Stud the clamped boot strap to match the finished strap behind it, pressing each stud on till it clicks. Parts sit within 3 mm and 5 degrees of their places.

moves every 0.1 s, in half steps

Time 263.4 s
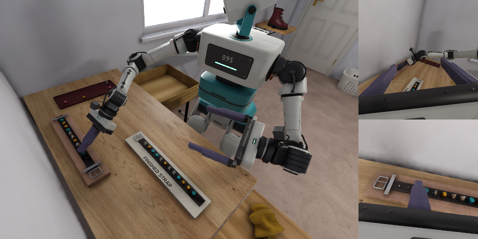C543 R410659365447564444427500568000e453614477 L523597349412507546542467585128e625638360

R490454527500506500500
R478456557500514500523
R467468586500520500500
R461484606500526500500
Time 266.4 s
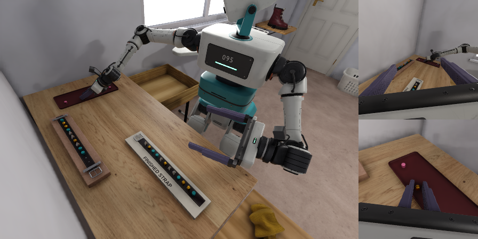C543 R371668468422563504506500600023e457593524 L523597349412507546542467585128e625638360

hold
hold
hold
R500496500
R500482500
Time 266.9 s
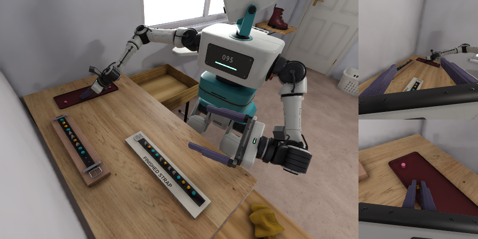C543 R371668468422563504505500600013e457593524 L523597349412507546542467585128e625638360

R502464497
R506440483500496500500
R514424464500492500500
R528432430500484500500
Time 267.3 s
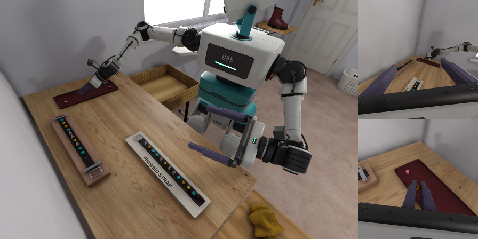C543 R372658466422563502503500600013e457588526 L523597349412507546542467585128e625638360

R538454399500476500500
R545474381500472500500
R547488378500470500500
R547496378500470500500
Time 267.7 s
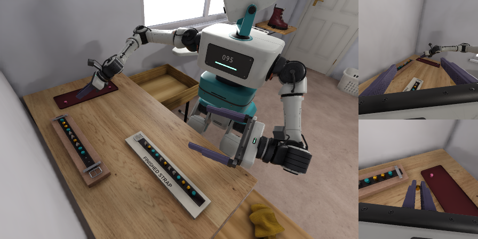C543 R381649443423563488485500599013e455594520 L523597349412507546542467585128e625638360

R547500378500470500500e484534450
R547500378499470502500
R548500379497470501500
R548500379498470499500
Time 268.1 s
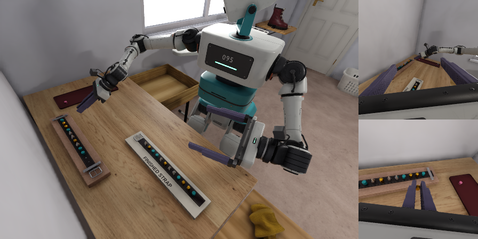C543 R393649413429563469460500592013e452602508 L523597349412507546542467585128e625637360

R547500378500470500500
R550500377500470500500
R550500377500470500500
R548502379500472500500
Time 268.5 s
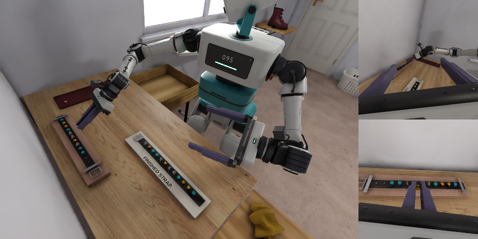C543 R404649385438563454440499580013e451609491 L523597349412507546542467585128e625637360

R549506382498472499500
R544514393497474501500
R535522411497478501500
R523530446500486500500
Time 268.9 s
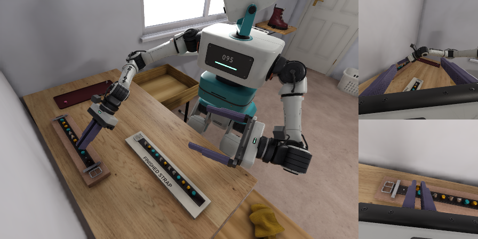C543 R414652361447563443426500567013e453612475 L523597349412507546542467585128e625637360

R510530478500494500500
R502520497
hold
hold
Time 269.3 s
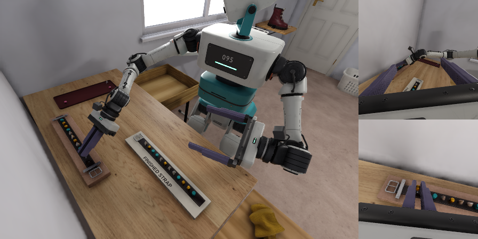C543 R415656359449563441424500565013e454614473 L523597349412507546542467585128e625637360

hold
R498508503
R498518506
R500522504
R499520502
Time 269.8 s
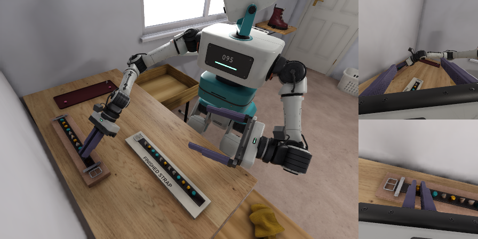C543 R415659360449563441424500566013e454615474 L523597349412507546542467585128e625637360

R500516500
R500514500
R500512500
R500510500
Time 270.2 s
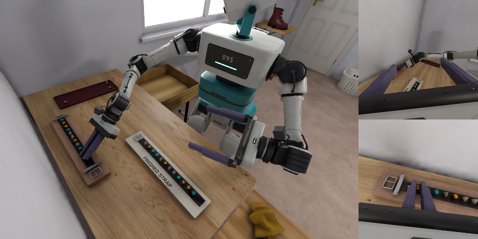C543 R415662359449563441424500565013e455616474 L523597349412507546542467585128e625637360

hold
hold
R500502500500500500500
hold
hold
hold
R500500500
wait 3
R500500500500500500510
R500500500500500500506
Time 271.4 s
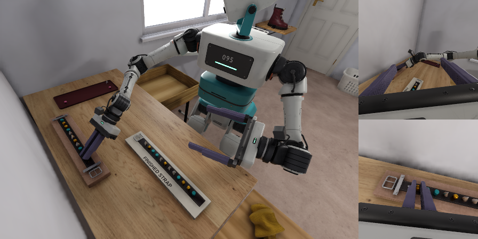C543 R415662359449562441424500566013e455616474 L523597349412507546542467585128e625637360

hold
hold
R497500501
hold
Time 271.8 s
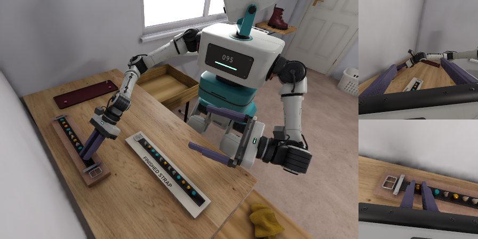C543 R415662359449563441424500566018e455616474 L523597349412507546542467585128e625637360

hold
R500496500
R500490500
R500482500
R500480500
